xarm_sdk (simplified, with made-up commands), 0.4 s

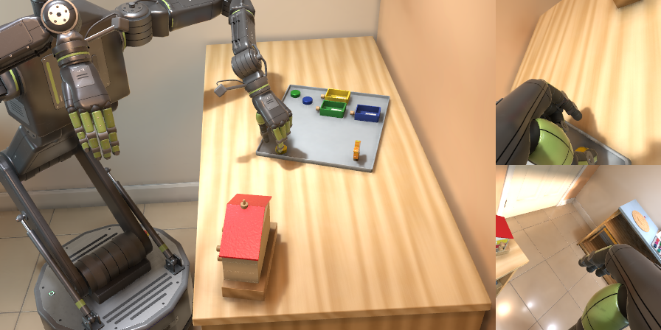R 472 -160 360, -1 0 -100, 94 -34 -1, 96, tips 15 -12 123, 21 106 124, 4 106 125, -13 107 122, -28 104 102. L 436 338 55, 3 7 -100, -99 16 -2, 26, tips 15 -18 125, 16 -75 126, 6 -44 74, -10 -40 67, -21 -40 59. Base. Camera 1353 -618 1000, -58 54 -61, 71 71 -4
right.set_servo_cartesian([472.3, -160.2, 360.1, -179.7, 0.1, 70.2])
right.set_gripper_position(850)
right.move_thumb(15.0, -12.0, 123.1)
right.move_index(21.1, 105.6, 124.2)
right.move_middle(4.0, 106.3, 125.3)
right.move_ring(-12.5, 106.7, 121.6)
right.move_little(-28.1, 104.4, 102.2)
left.set_servo_cartesian([436.3, 338.2, 55.4, -179.0, 4.5, -99.3])
left.set_gripper_position(232)
left.move_thumb(15.1, -17.9, 124.8)
left.move_index(15.6, -74.7, 125.8)
left.move_middle(6.2, -43.6, 74.4)
left.move_ring(-10.0, -40.1, 66.6)
left.move_little(-21.1, -39.5, 59.1)
base.move(0.0, 0.0, 0.0)

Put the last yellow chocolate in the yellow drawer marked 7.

right.set_servo_cartesian([472.4, -160.2, 360.1, -179.7, 0.1, 70.2])
left.set_servo_cartesian([428.7, 379.0, 52.2, -179.9, 0.4, -95.3])
left.set_gripper_position(227)
left.move_thumb(15.3, -18.0, 124.8)
left.move_index(15.5, -74.8, 125.8)
left.move_middle(6.5, -43.6, 74.2)
left.move_ring(-9.9, -40.2, 66.1)
left.move_little(-20.8, -39.5, 59.1)
